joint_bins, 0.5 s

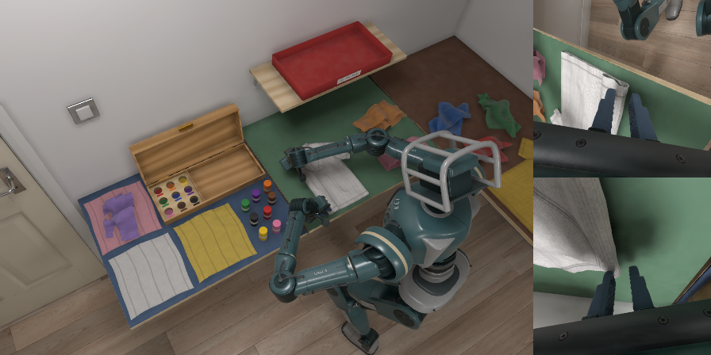R joints 85 -11 -99 48 55 -85 70, 619 22 39, 48 -34 -81, 19 94 -28, 20. L joints 58 58 -72 120 103 -62 37, 343 99 35, -16 -64 -75, 20 73 -66, 20. Torso joints 262. Base. Camera -69 864 1570, 38 -39 -84, -70 -72 2

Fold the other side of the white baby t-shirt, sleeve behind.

138 141 136 159 135 119 115 47 146 126 134 136 125 106 123 46 128 128 128 128
